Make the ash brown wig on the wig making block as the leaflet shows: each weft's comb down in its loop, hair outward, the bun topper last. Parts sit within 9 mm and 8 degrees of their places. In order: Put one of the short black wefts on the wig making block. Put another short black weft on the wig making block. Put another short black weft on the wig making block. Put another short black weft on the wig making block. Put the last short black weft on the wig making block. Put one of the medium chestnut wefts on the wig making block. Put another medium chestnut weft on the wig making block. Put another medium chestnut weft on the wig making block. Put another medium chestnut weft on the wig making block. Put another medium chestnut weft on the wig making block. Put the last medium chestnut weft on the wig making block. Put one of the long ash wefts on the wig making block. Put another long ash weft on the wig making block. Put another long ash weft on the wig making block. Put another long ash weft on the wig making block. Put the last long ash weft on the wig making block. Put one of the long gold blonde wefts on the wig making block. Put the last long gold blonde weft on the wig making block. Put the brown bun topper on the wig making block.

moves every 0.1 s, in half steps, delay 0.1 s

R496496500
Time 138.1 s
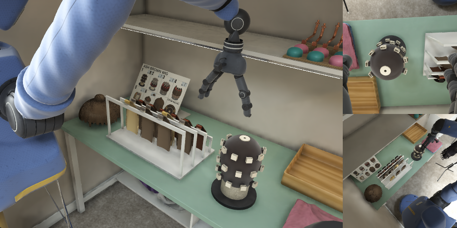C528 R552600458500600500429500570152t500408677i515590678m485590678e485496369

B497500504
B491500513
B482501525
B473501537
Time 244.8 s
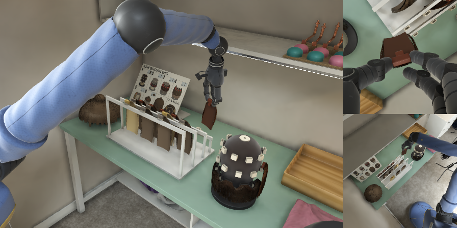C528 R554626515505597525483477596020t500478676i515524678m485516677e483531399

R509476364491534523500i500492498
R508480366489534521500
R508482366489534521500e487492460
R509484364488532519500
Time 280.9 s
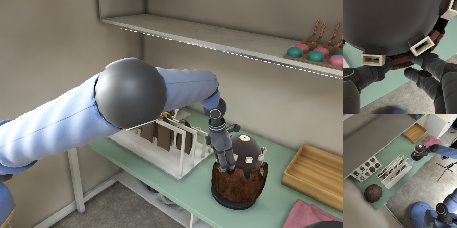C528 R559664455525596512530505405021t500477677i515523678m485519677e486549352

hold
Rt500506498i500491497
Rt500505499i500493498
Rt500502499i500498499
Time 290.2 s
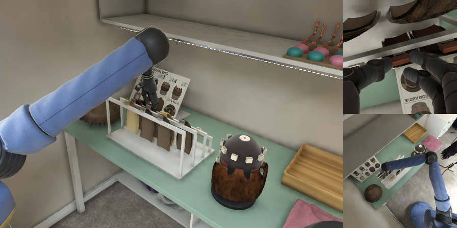C528 R481669588511597522444487582020t500478676i515524678m485517677e486557463

R498476498
R498460498
R500448498
R510434499500496498500
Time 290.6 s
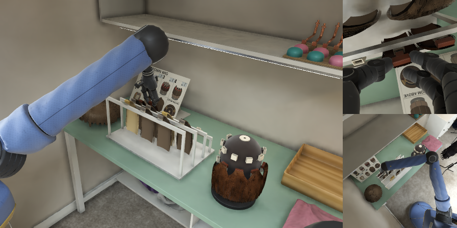C528 R481662588511597523444487582019t500478676i515524678m485516676e485554461

R523422497499492496500t500505498i500490497e491478491
R537410491499486492500
R550402484497478488500
R558402469496472485500
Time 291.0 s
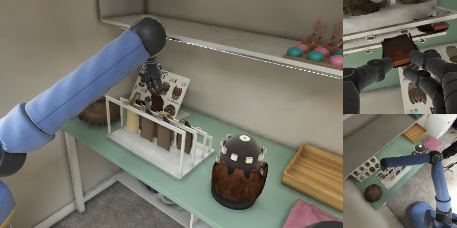C528 R490644586514596524435491575019t500478676i515524678m485516676e483546456

R564406453494466485500
R565422433490460485500
R565436415486456482500
R563448401484450482500
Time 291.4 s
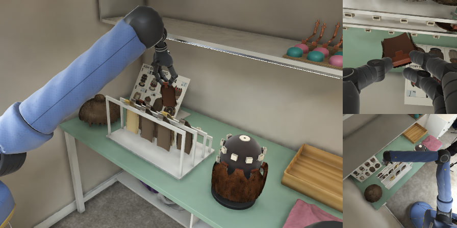C528 R504627572518596522415504553019t500478676i515524678m485516676e482538443

R559456394482448484500
R558458390480448483500e505482430
R554460388478448483500
R553466384478448485500
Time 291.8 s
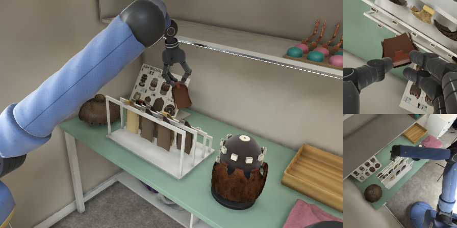C528 R518618549522596518403519514019t500478676i515524678m485516676e483533424

R547474381477446487500e485470426
R539488376477446489500e475464424
R532502373475448493500e481474427
R523522376474448495500e494494431
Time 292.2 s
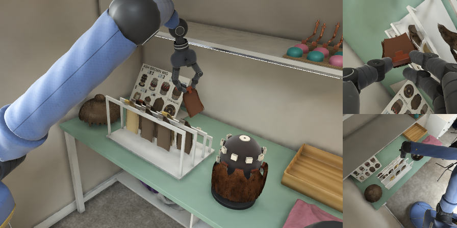C528 R527616523523597512408525471019t500478676i515524678m485516676e479527405

R517542379476448499500e504506432
R512560387476450501500
R509572392478452501500
R506584400477452503500
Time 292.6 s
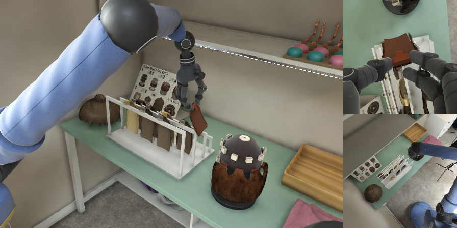C528 R531628498520598505426518435019t500478676i515524678m485516676e481529389

R506586406479454504500
R506584416481458504500
R509576427484462502500
R510564439488468503500
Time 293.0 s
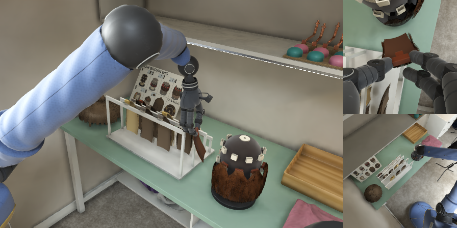C528 R533647479517598497451506413019t500478676i515524678m485516676e483533381

R512552451490474501500
R526532469493482495500
R540518483495492491500e520524502
R550508490497496490500e524526503
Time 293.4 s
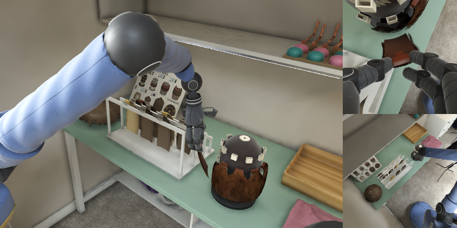C528 R539656472520598494464502407019t500478676i515524678m485516676e485536379

R553502494499500490500
R543498497499500490500
R529498497501500492500
R514496498501500494500
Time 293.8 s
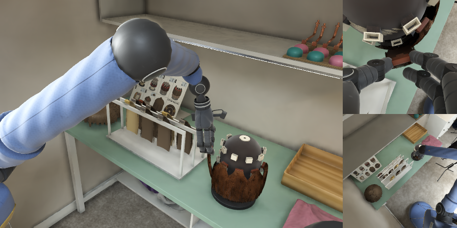C528 R549657472526596494465504406019t500478676i515524678m485516676e487538380

hold
hold
hold
R510502499500500498500
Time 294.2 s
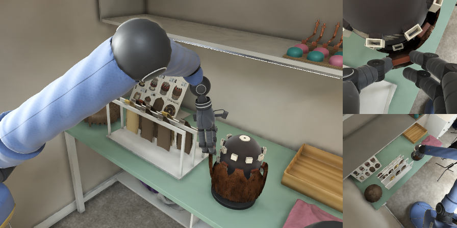C528 R550657471527596494465504406019t500478676i515524678m485516676e487538380

R520506498
R520506498
R516504498500502498500
R508506499
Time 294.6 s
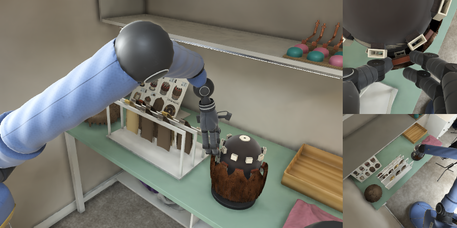C528 R554659471527596494464504407019t500478676i515524678m485516676e489539382

R500510498
R498512498
R498510498
R498510500
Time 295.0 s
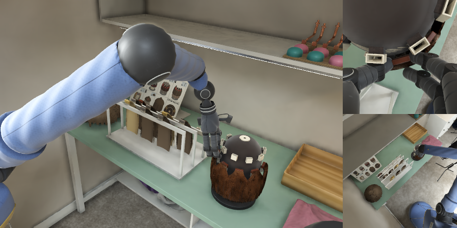C528 R555662471528596494464504407019t500478676i515524678m485516676e490541382

R498510500
R498508498
R498506498
R498504498
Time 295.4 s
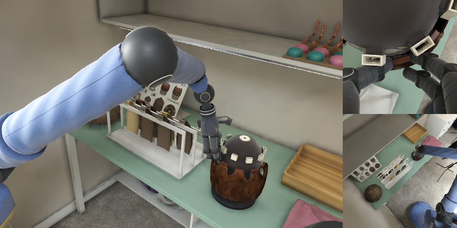C528 R555664471528596494464504407019t500478676i515523678m485516676e491542382

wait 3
Rt500503499i500495498
Rt500500501i500499500
Rt500498500i500502500m500502500
Rt500497500i500503500m500503500
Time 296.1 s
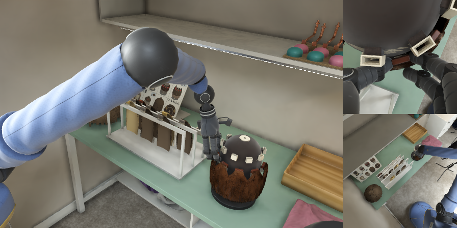C528 R555665471528596494464504407021t500477676i515524678m485516676e491542382

Rt500496499i500504500m500505500
Rt500496500i500504500
Rm500505501
Ri500501500m500506502
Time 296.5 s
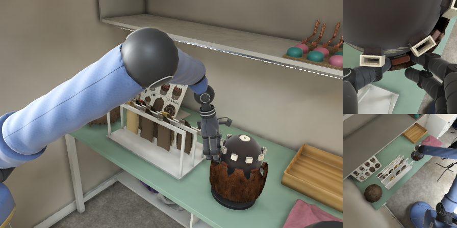C528 R555665471528596494464504407029t500473676i515528678m485521676e491542382

R496492498t500498501m500506502
R492486499
R490478501
R486474500m500502500
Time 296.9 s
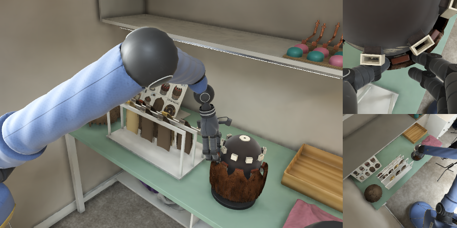C528 R554664472528596494464504407034t500471677i515529678m485526678e490541382

R484472500
R480470502
R478472501
R478474499
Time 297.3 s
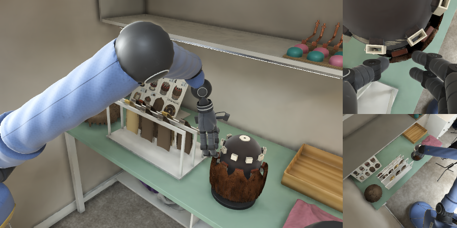C528 R551658472528596494464505407035t500471677i515529678m485528678e487538381

R484480498
hold
hold
hold
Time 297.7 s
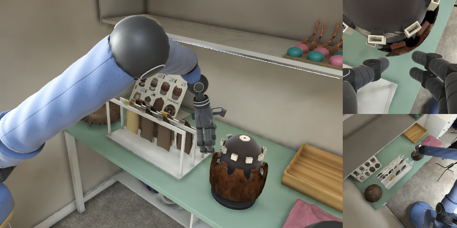C528 R548655472528596494464504407035t500471677i515529678m485528678e486537381

hold
R492486515504506500500t500496500i500503500m500504500
R486476535506514503500t500495500i500504500
R481470552508520503500m500504500
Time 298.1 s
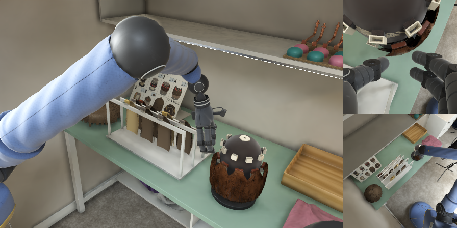C528 R548654475527596495461506408038t500469677i515530678m485530678e487537383

R478466564510524503500
R472460577512530503500
R467458591514536504500
R455464603514542504500e504500579
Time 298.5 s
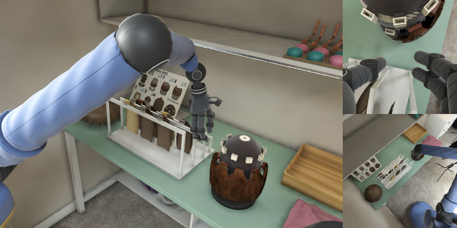C528 R543647490524597497443511419044t500466677i515533678m485532678e488536394

R446472612516546504500e485480593
R437482617516546504500e480480594
R433488615516546504500e493500586
R432498611516546504500e504514581
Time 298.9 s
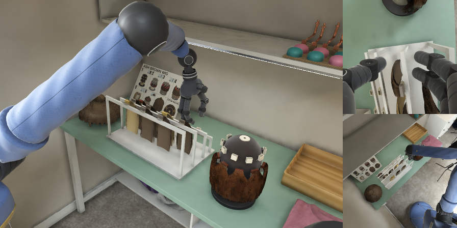C528 R531642515520598499419516444044t500466677i515533678m485532678e484532414

R430502610516546504500e502518583
R428506610516544504500e498518584
R426506612516546502500e499524587
R424506612516548502500e504532585
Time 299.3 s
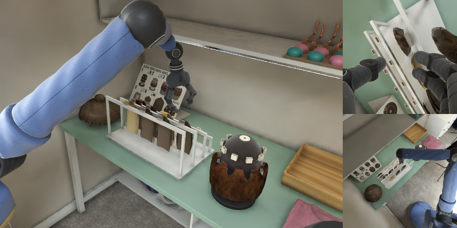C528 R516644540518598502404518477044t500466677i515533678m485532678e483535434

R426510608518548504500
R425514606519548506500
R423516599519550508500
R422516591519550508500
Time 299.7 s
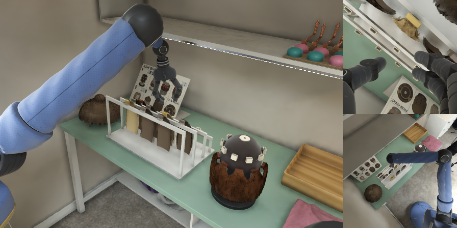C528 R499647564516598507402515516044t500466677i515533678m485532678e480540451

R423516587521550511500
R425518581523552511500
R428518574523550513500
R429516568521548513500
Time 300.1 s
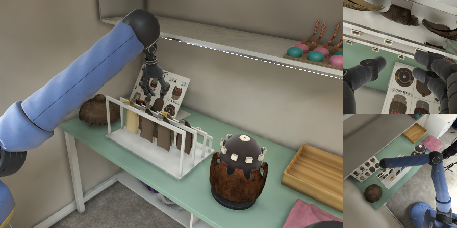C528 R483652583513598514416504554044t500466677i515533678m485532678e478546463

R434514560517544510500
R441512553513536508500
R448512544511530507500
R462510534509522505500
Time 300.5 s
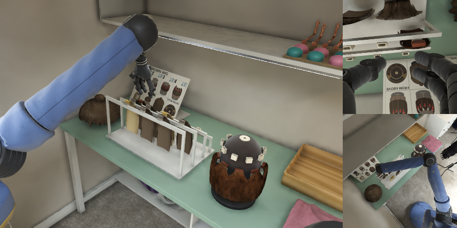C528 R470655597512597520436492577044t500466677i515533678m485533678e475550472

R475504523506514503500
R485500510504508502500
hold
hold
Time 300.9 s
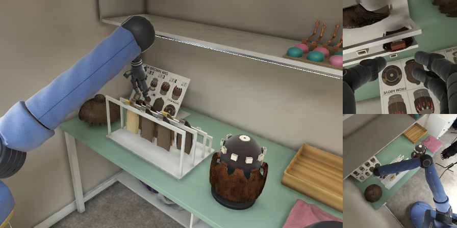C528 R465657601512597522445488582044t500466677i515533678m485532678e474551475

hold
R498512500t500504500i500496500m500497500
R498528500t500503499i500497499m500498500
R498536498498500500500t500503500i500497500m500497500
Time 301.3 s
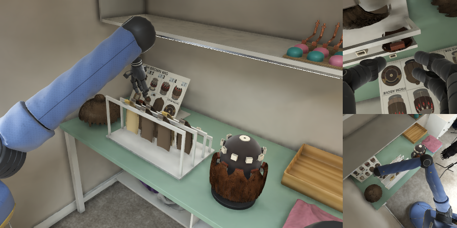C528 R465659601512597523445487582041t500467677i515531678m485531678e475552476

R499534496t500503499i500498499
R498528498t500505499i500496499m500496499
R498524498t500500501i500499500m500499500e511526507
R496518498t500499500
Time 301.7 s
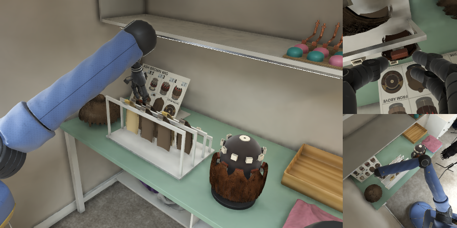C528 R465667601512597522445488582034t500472676i515528677m485528678e476556477

R498512498t500498501
R496502498t500499500i500501500
R496498498
hold
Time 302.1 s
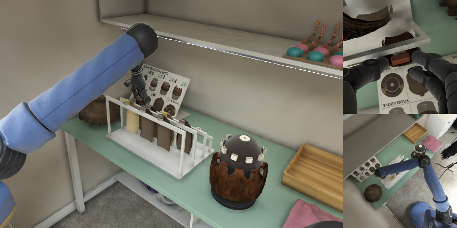C528 R466670601512597522444488582036t500470677i515529678m485529678e477557478

Rt500504500i500496500m500496500
Rt500505500
Ri500496500m500495500
Rt500505500i500496500m500495500
R498496498t500504500i500496500m500496500
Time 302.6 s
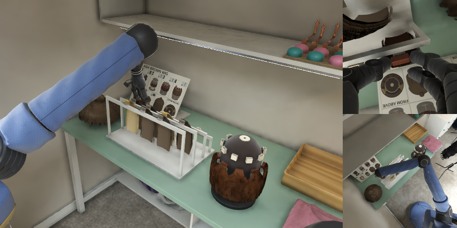C528 R465670601512597522445488582027t500475677i515525678m485524678e477557478

Rt500501500i500495500m500496500
Rt500502499i500498499m500500499
Rt500505498i500496498m500498499
Rt500508497i500495498m500497499
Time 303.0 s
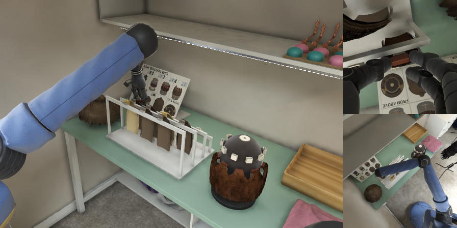C528 R465670601512597522445488582024t500476676i515524678m485521677e477557478

hold
Rt500507498i500494498m500497499
Ri500493498
hold
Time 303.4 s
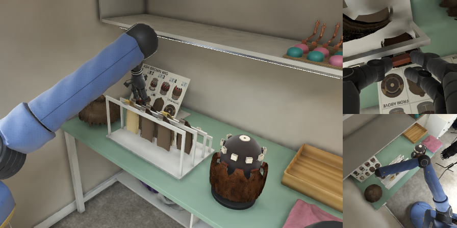C528 R465670601512597522445488582020t500478676i515524678m485518676e477557478

R498494500m500499500
R498486500
R498474498
R498458498
R500446498
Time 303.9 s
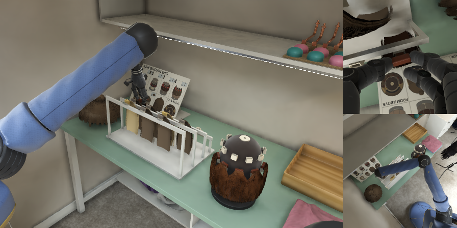C528 R465666601511597522445488582020t500478676i515524678m485517676e476555476

R510432497502496500500
R523418497506492501500
R542408487506488499500
R558404475505484495500
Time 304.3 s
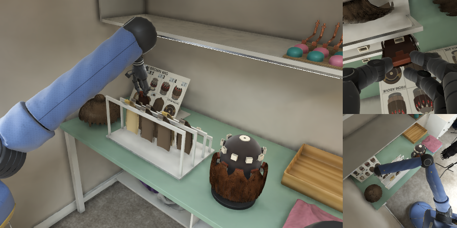C528 R469651601510596525441485580020t500478676i515524678m485517676e477549469

R569412460501480492500
R577424447497474490500e517482448
R587442432492470485500e519486444
R593460419488466484500e517486444
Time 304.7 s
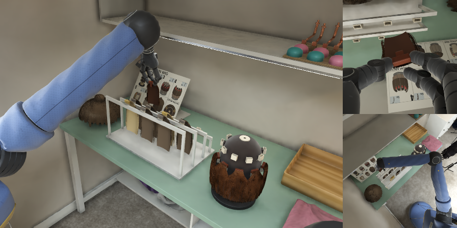C528 R486634591512595528427489568020t500478676i515524678m485517676e481543455

R591472413486462486500
R594478409484462486500
R594484407482462486500
R594488407480462485500
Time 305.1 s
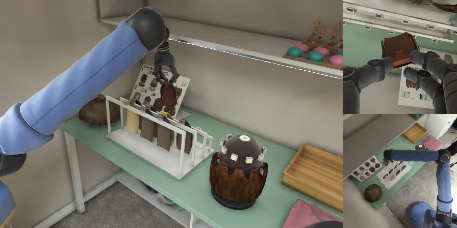C528 R507629572514597522411503545020t500478676i515524678m485517676e484540441

R592494405479464487500
R589498402477462489500
R587504398477462491500i500491498
R581508397477462493500
